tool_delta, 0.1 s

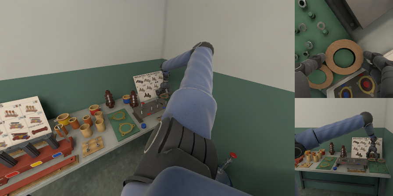R 198 607 1011, 0 100 1, -99 -1 14, 94, tips 0 -58 177, 15 58 178, -15 58 178. Base. Head -68 32. Camera 639, 0 54 84, 100 0 0

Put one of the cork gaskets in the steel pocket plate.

R536516466500501500485t500505500i500497500m500496500 B500500500 E501500
